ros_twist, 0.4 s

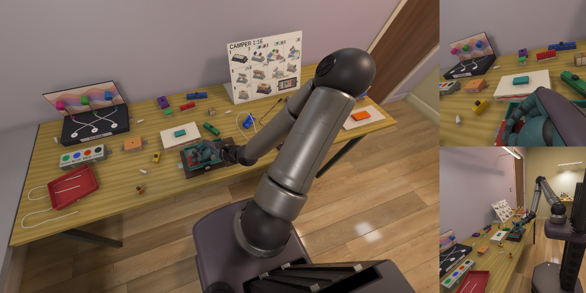R 402 109 77, 1 81 -58, 100 -4 -3, 0, tips 16 36 125, 17 58 126, 6 45 63, -10 43 55, -22 42 51. Base. Camera 9 130 733, 52 -18 -83, -32 -95 0

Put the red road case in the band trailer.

twist: {linear: {x: 0.000, y: 0.000, z: 0.000}, angular: {x: 0.00, y: 0.00, z: 0.00}}
gripper: {position: 0.000}
thumb: {thumb_x: 0.003, thumb_y: -0.005, thumb_z: 0.003}
index: {index_x: -0.001, index_y: 0.006, index_z: 0.003}
middle: {middle_x: 0.000, middle_y: 0.000, middle_z: 0.000}
ring: {ring_x: 0.000, ring_y: 0.000, ring_z: 0.000}
little: {little_x: 0.000, little_y: 0.000, little_z: 0.000}
cmd_vel: {linear: {x: 0.000, y: 0.000}, angular: {z: 0.000}}
